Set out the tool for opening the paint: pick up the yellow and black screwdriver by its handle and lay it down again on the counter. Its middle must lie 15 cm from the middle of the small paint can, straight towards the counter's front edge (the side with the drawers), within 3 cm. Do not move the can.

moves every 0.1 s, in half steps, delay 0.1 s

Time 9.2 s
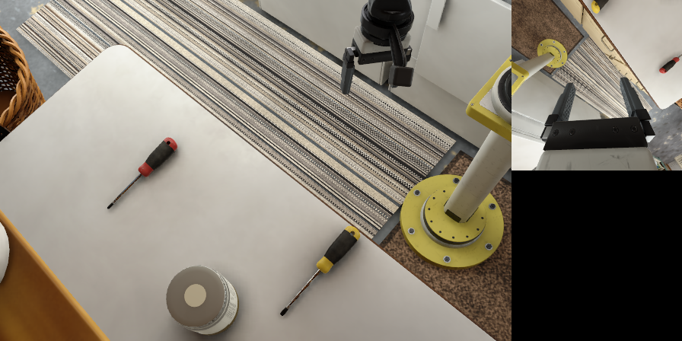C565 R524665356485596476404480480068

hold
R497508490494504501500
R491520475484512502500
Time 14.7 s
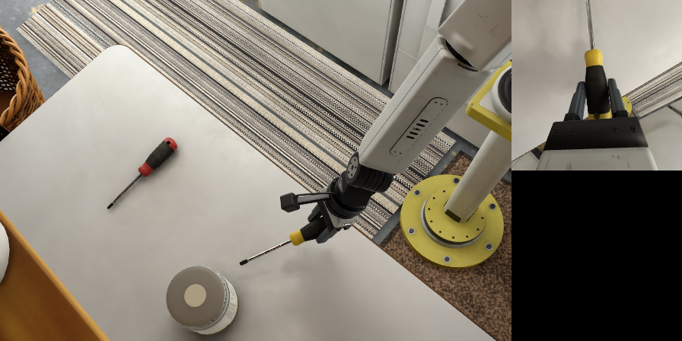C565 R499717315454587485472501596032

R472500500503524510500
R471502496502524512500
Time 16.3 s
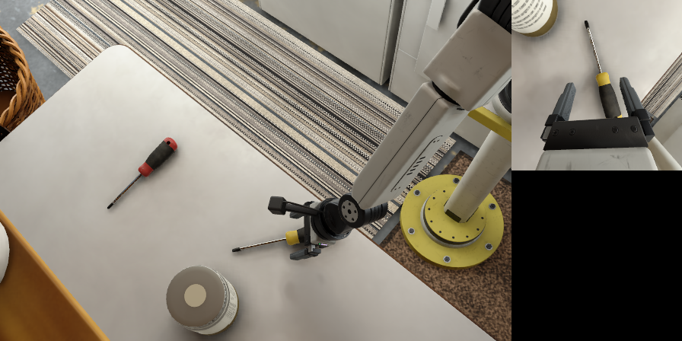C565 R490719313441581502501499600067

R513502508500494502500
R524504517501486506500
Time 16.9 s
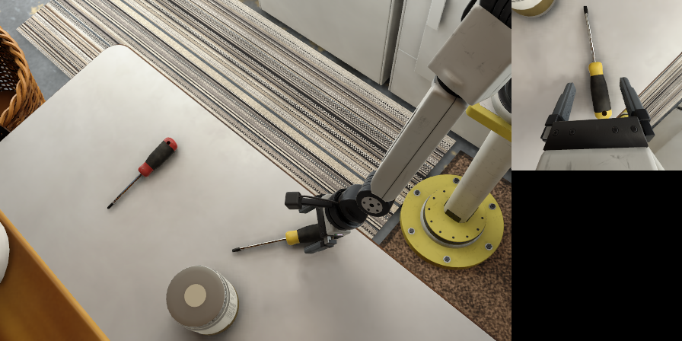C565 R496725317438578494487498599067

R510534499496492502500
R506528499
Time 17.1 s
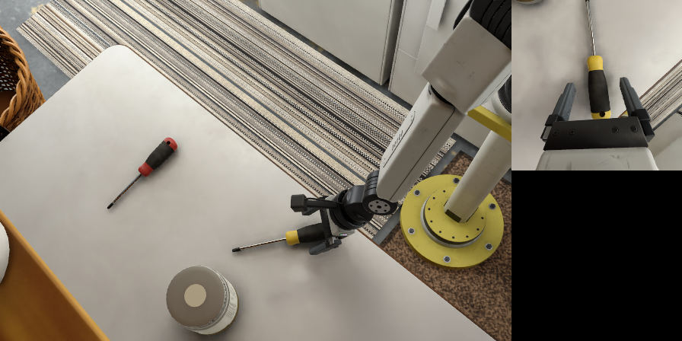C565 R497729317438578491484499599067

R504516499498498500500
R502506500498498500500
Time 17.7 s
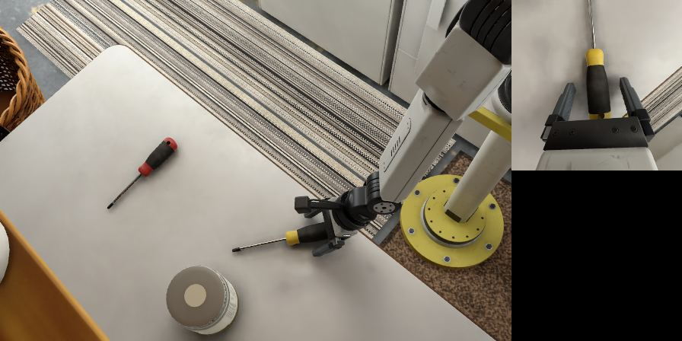C565 R497731317438577489483500598061

R500500500500500500460
R500500500500500500460
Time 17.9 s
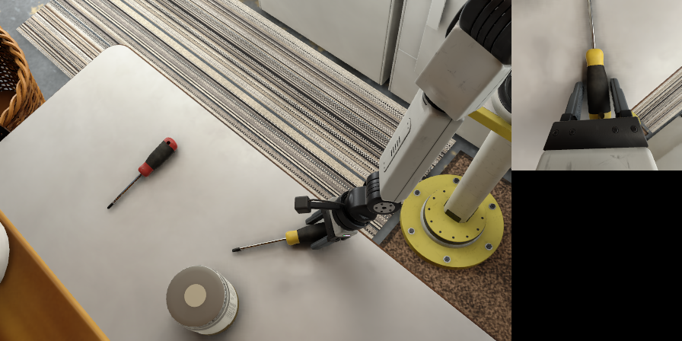C565 R497731317438577489483500598033

hold
R498486500
R496464499500502502500
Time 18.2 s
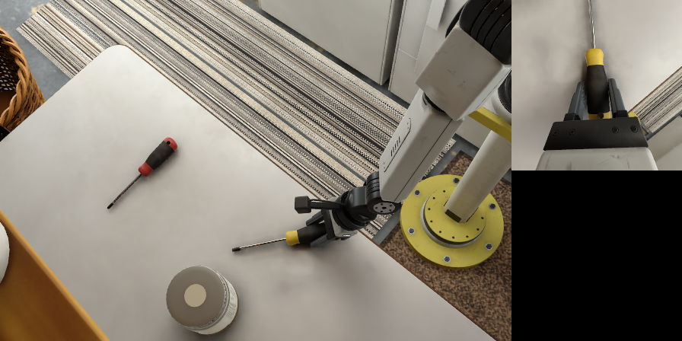C565 R497731317438577489483500598033

R485444494497506504500
R470430486495506507500
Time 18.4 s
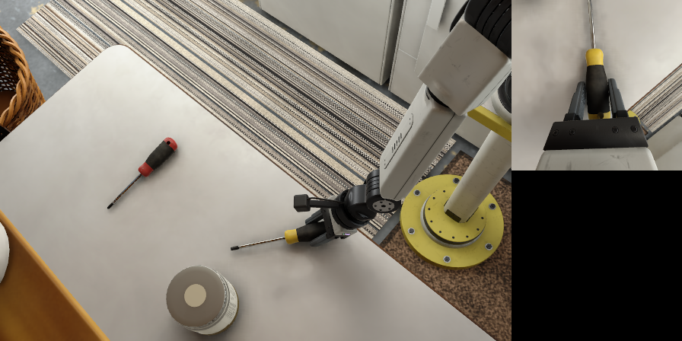C565 R497726317437577489484500599033

R459454481497506504500
R455500482500508500500
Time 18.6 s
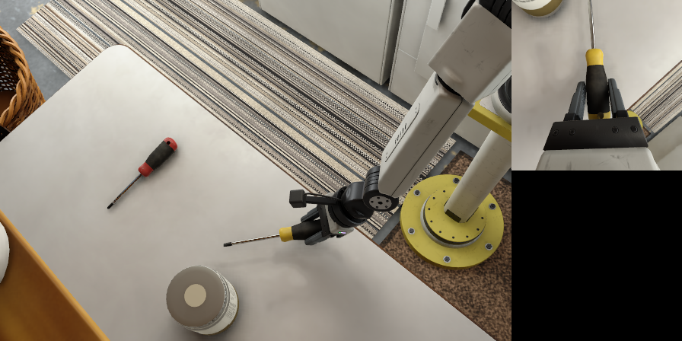C565 R493719315435575489486502599033

R466532486503508496500
R483538492503506496500
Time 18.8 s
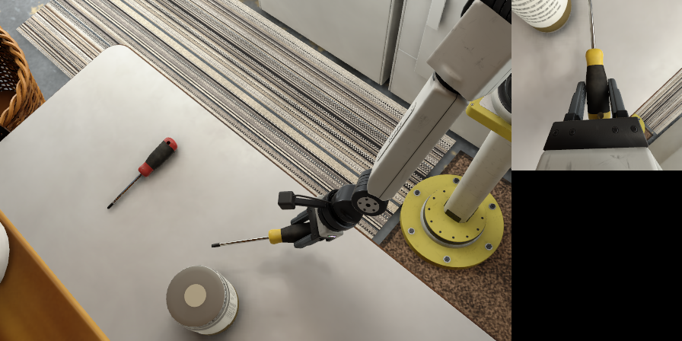C565 R489720313435576491489502599033

R496528497
R500512500502502500500
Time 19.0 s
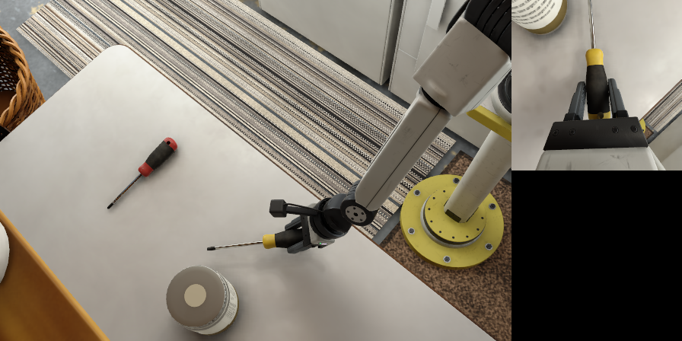C565 R487724312436577494491501600033

hold
R500500500500500500500
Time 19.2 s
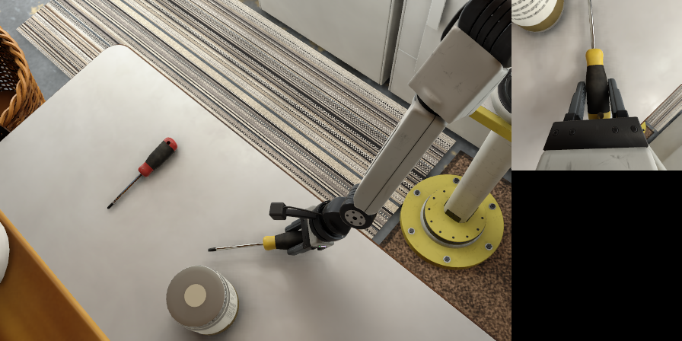C565 R487725312437577495492500600033

hold
hold
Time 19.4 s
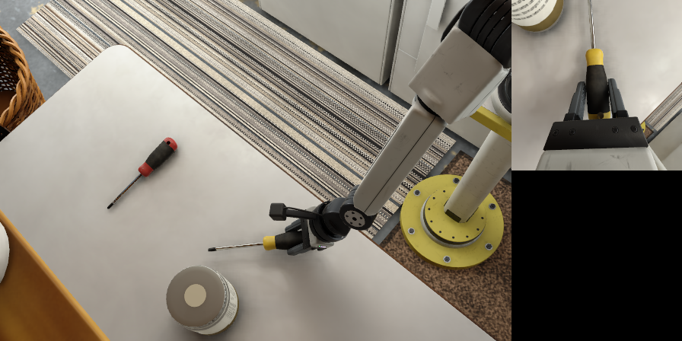C565 R487725312437577495492500600033

R502502500
R502514500
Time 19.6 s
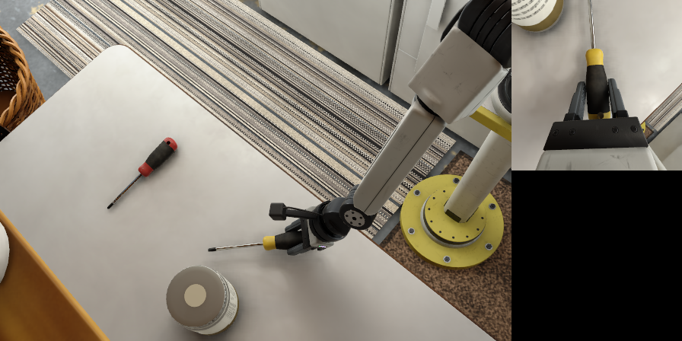C565 R487725312437577495492500600033

R502526500500498498500
R500524500
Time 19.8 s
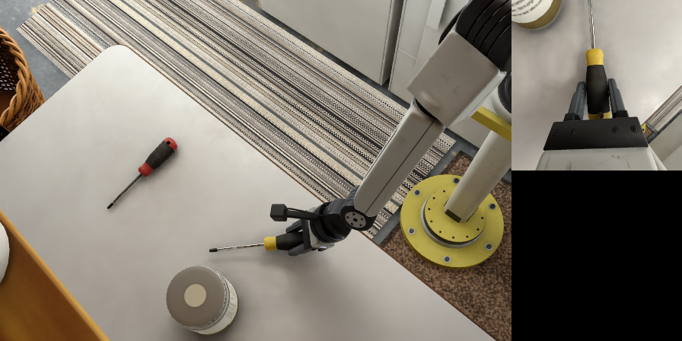C565 R487728312437577494491500600033

R500518500500500500500
R500510500
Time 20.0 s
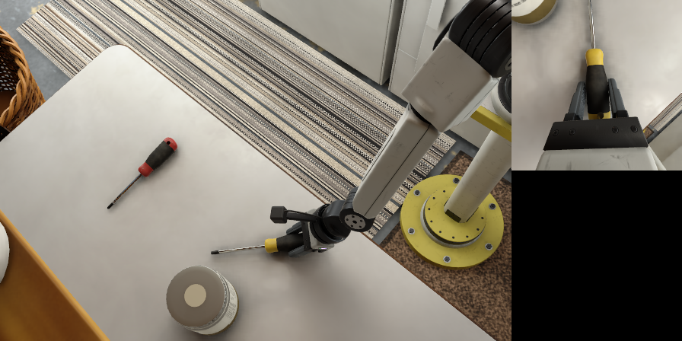C565 R487730312437578494491500600033

hold
R500500500
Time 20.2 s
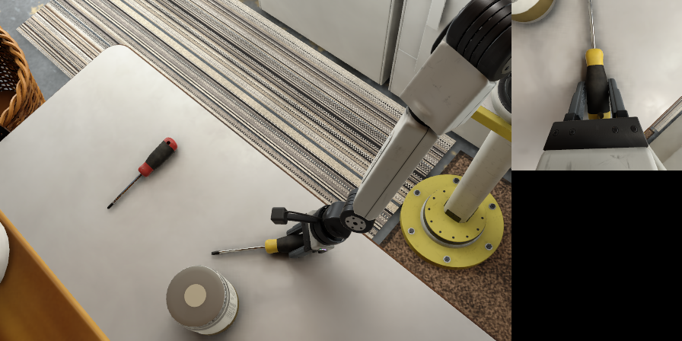C565 R487731312437578494491500600033

hold
R500500500500500500535
hold
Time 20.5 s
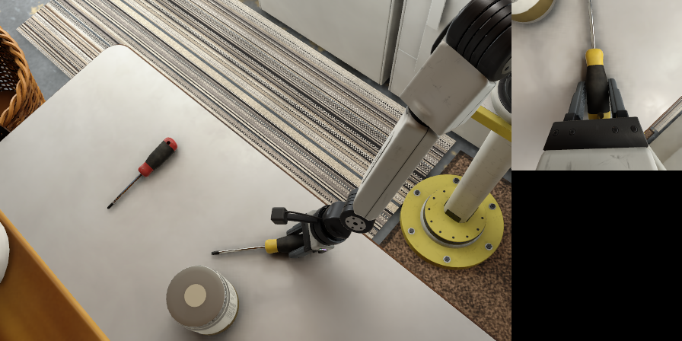C565 R487731312437578494491500600033

hold
hold
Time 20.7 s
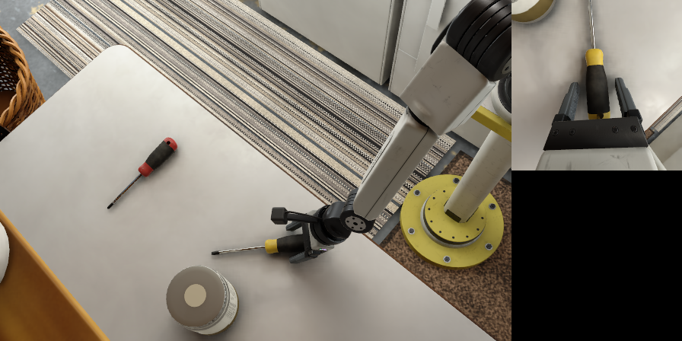C565 R487731312437578494491500600068

R502496500
R506476501
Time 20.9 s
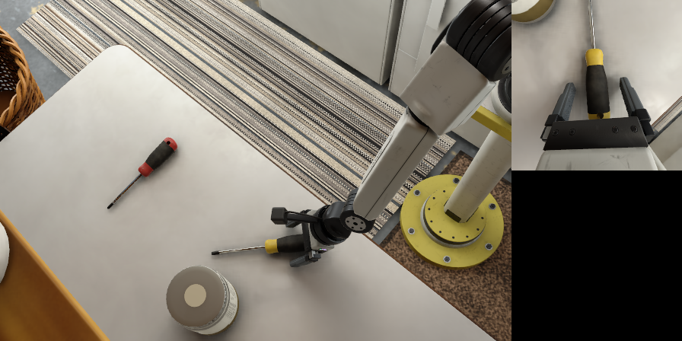C565 R487731312437578494491500600068

R512450500500500502500
R522422501499500504500
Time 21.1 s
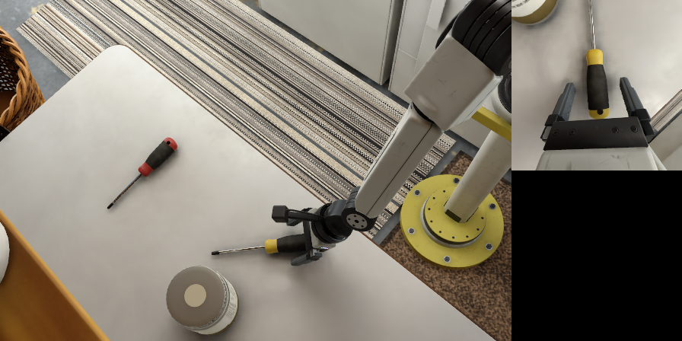C565 R488727312437577494491500600068

R533406502497500504500
R536406501497498504500
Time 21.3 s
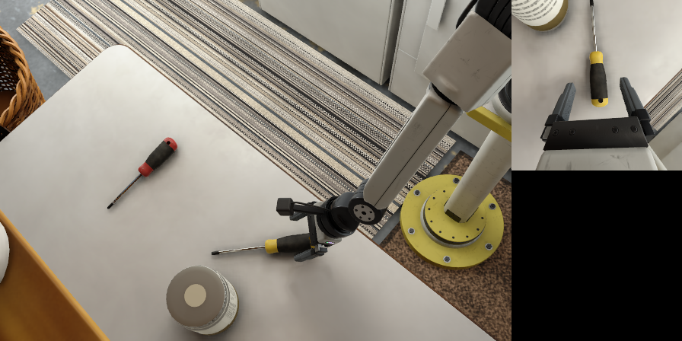C565 R491718312436576494491501600068

R536422501
R522454501498498500500
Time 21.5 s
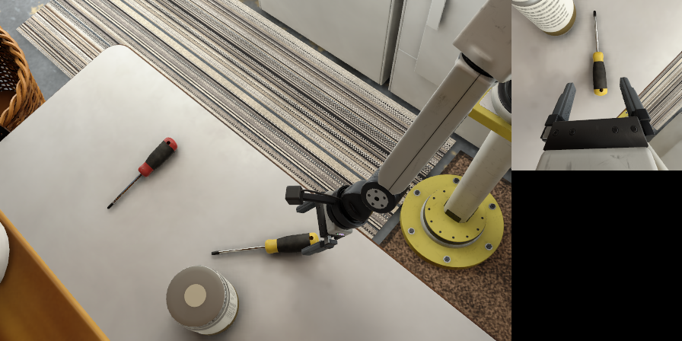C565 R496706313434575492490502599068

R508484501
hold
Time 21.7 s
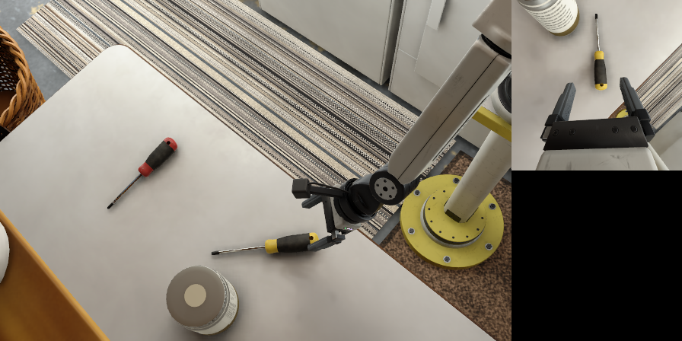C565 R497704313435575491489503599068

hold
hold
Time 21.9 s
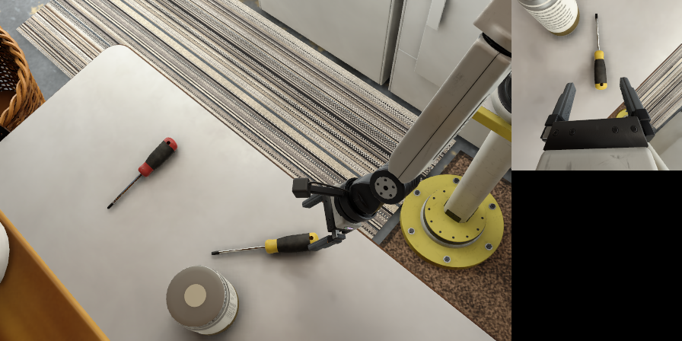C565 R497704313435575491490503599068

hold
hold
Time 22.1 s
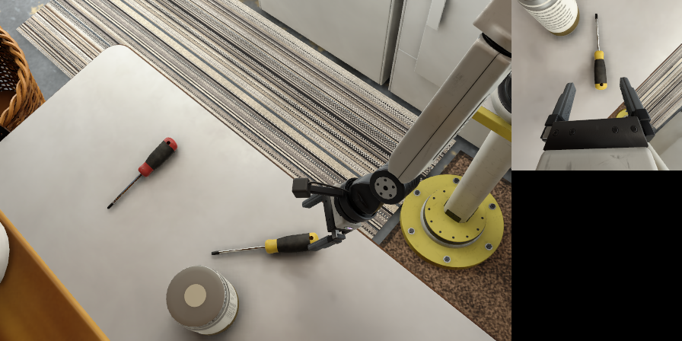C565 R497704313435575491490503599068

hold
hold
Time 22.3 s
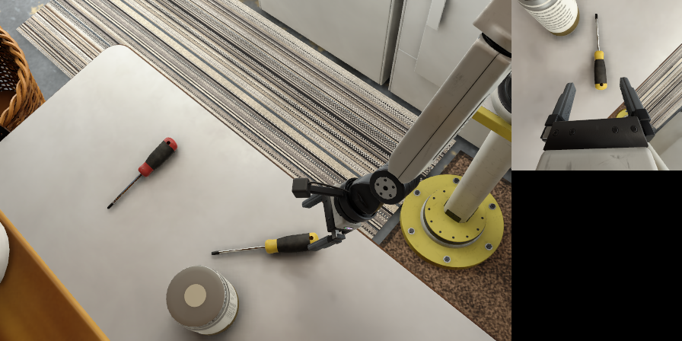C565 R497704313435575491490503599068

hold
hold
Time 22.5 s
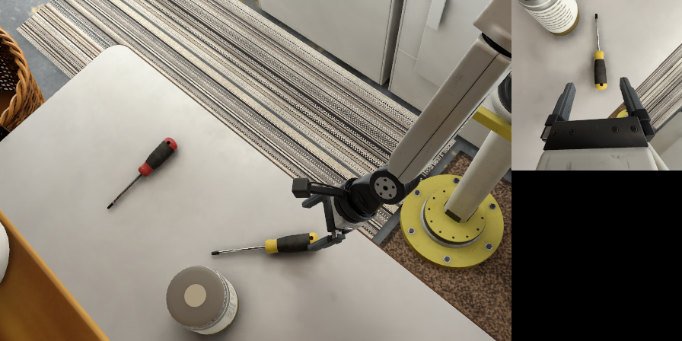C565 R497704313435575491490503599068

done
